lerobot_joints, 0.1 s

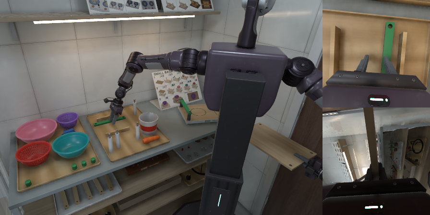R joints -50 47 -13 64 17 88 -57, 151 -384 50, 71 71 0, 0 0 -100, 12. L joints 57 77 -111 52 -51 5 29, 224 737 31, -24 26 -94, 71 71 1, 45. Torso joints 857. Base. Camera -909 110 823, 85 21 -48, 26 -97 2
{"right_j1.pos": -49.9, "right_j2.pos": 46.6, "right_j3.pos": -13.0, "right_j4.pos": 64.2, "right_j5.pos": 16.7, "right_j6.pos": 88.1, "right_j7.pos": -56.8, "right_grip.pos": 11, "left_j1.pos": 57.1, "left_j2.pos": 77.3, "left_j3.pos": -110.9, "left_j4.pos": 51.7, "left_j5.pos": -50.6, "left_j6.pos": 5.4, "left_j7.pos": 29.3, "left_grip.pos": 41, "t1.pos": 856.6, "forward.pos": 0.0, "left.pos": 0.0, "turn_left.pos": 0.0}

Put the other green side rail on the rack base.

{"right_j1.pos": -49.1, "right_j2.pos": 45.8, "right_j3.pos": -12.9, "right_j4.pos": 63.3, "right_j5.pos": 16.4, "right_j6.pos": 89.7, "right_j7.pos": -56.8, "right_grip.pos": 0, "left_j1.pos": 58.7, "left_j2.pos": 77.9, "left_j3.pos": -110.6, "left_j4.pos": 51.7, "left_j5.pos": -52.8, "left_j6.pos": 5.7, "left_j7.pos": 27.2, "left_grip.pos": 40, "t1.pos": 856.6, "forward.pos": -0.1, "left.pos": -0.1, "turn_left.pos": 0.0}
